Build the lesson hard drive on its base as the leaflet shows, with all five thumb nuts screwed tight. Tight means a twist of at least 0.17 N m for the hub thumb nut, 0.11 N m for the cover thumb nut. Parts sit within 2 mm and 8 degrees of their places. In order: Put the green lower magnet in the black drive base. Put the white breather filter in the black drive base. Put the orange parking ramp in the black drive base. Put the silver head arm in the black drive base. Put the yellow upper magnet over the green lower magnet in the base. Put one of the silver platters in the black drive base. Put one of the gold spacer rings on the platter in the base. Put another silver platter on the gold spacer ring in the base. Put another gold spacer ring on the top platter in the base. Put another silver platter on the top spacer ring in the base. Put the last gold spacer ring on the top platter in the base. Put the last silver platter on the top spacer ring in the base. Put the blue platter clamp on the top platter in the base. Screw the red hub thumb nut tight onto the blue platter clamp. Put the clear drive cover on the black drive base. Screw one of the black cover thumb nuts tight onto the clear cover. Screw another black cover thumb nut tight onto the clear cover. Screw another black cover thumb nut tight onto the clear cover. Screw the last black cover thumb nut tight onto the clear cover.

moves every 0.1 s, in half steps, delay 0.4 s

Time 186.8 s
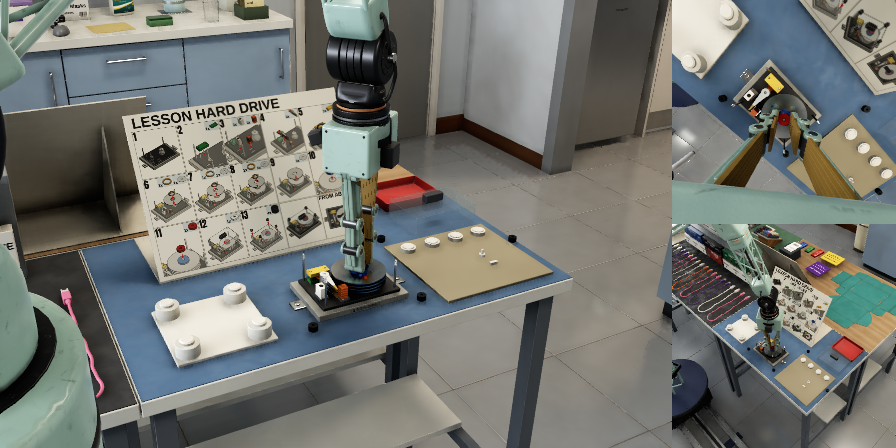C526 R509646525499600500556500583022e488453483

R500500500502586502500
R500500500498586502500
R500500500498584500500
R500500500502558498500
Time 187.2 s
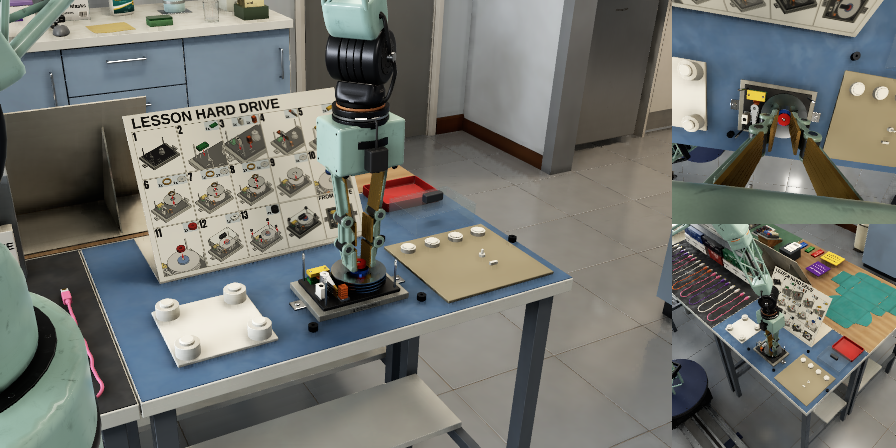C526 R509646525501600500591499541022e487453484

hold
hold
R500498500498500502500
hold
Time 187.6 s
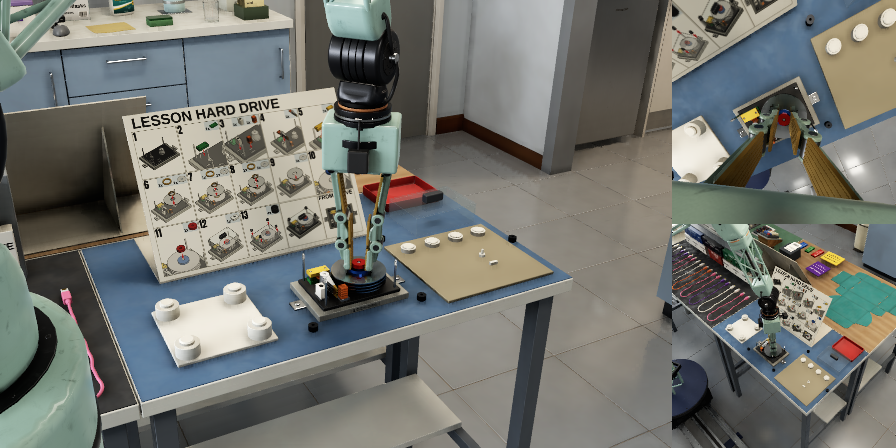C526 R509646525500600501598500479022e488453484

hold
hold
hold
hold
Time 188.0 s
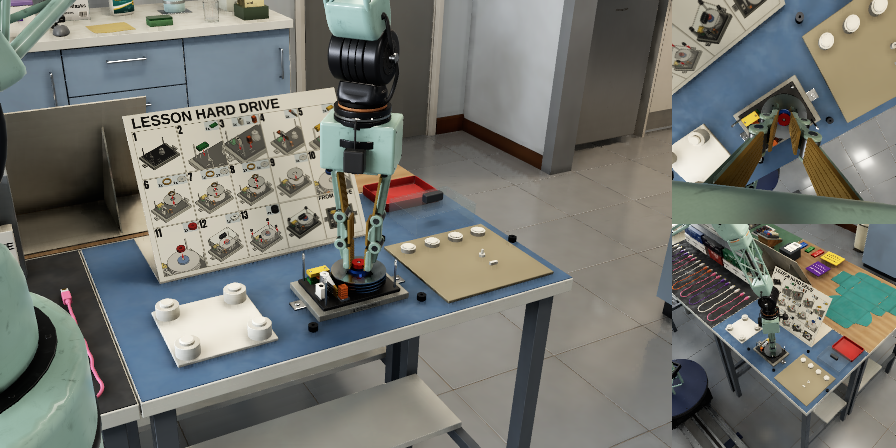C526 R509646525500600500597500477022e488453484

hold
hold
R500498500500500500515
R500498500500500500507
